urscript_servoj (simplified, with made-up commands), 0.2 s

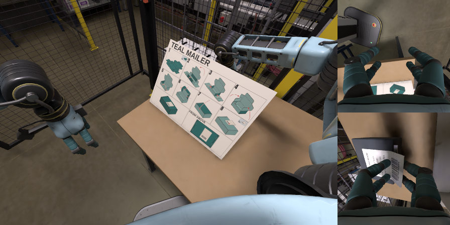R joints 100 55 -116 83 -102 78 106, 544 -416 90, 9 -33 -94, -25 91 -34, 14, tips 19 -13 131, 19 16 131, -19 16 131, -19 -16 131. L joints 127 49 -126 126 -74 72 86, 382 171 162, 0 0 -100, 94 34 0, 59, tips 19 38 131, 19 -38 131, -19 -38 131, -19 38 131. Torso joints 676. Base. Camera 124 -21 566, 56 -16 -81, -28 -96 0
right: servoj([1.7496, 0.9587, -2.0303, 1.4568, -1.7776, 1.3541, 1.8436])
right: rq_move(224)
right: set_thumb([0.019, -0.013, 0.131])
right: set_index([0.019, 0.016, 0.131])
right: set_middle([-0.019, 0.016, 0.131])
right: set_ring([-0.019, -0.016, 0.131])
left: servoj([2.2243, 0.8534, -2.1999, 2.1930, -1.2899, 1.2545, 1.5052])
left: rq_move(119)
left: set_thumb([0.019, 0.038, 0.131])
left: set_index([0.019, -0.038, 0.131])
left: set_middle([-0.019, -0.038, 0.131])
left: set_ring([-0.019, 0.038, 0.131])
set_torso([0.676])
set_base([0.000, 0.000, 0.0000])

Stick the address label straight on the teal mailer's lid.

right: servoj([1.7519, 0.9638, -2.0240, 1.4634, -1.7685, 1.3556, 1.8421])
right: rq_move(244)
right: set_thumb([0.019, -0.008, 0.131])
right: set_index([0.019, 0.011, 0.131])
right: set_middle([-0.019, 0.011, 0.131])
right: set_ring([-0.019, -0.011, 0.131])
left: rq_move(118)
set_base([0.000, 0.000, 0.0002])
